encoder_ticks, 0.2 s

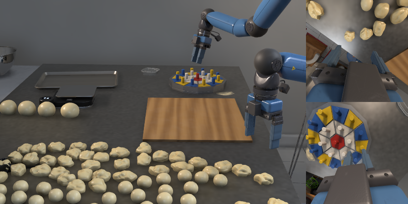R joints 84 31 67 17 -96 -85, 203 -744 102, 29 2 -96, 6 -100 0, 31. L joints -4 27 79 0 -105 4, 591 178 122, 0 0 -100, 0 -100 0, 94. Torso joints 721. Base. Camera 1429 1078 644, -45 -83 -33, -88 47 0
3002,2395,2809,2242,950,1079,31,2000,2352,2942,2048,851,2096,94,721,0,0,2048

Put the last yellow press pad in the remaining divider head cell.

3035,2328,2941,2247,876,1067,31,2000,2352,2942,2048,851,2096,94,721,0,0,2048
